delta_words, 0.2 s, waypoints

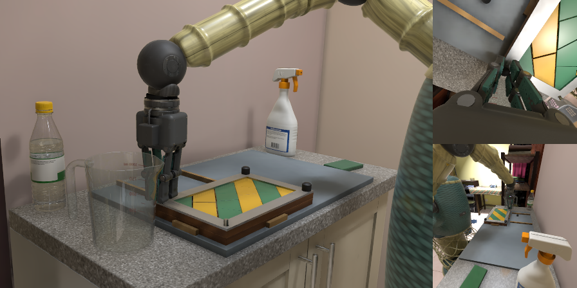R -95 272 785, 0 100 0, 87 0 -49, 15. Camera 339, 1 23 97, 100 -3 0

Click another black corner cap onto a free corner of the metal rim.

R down 4 ccw 1 close 7
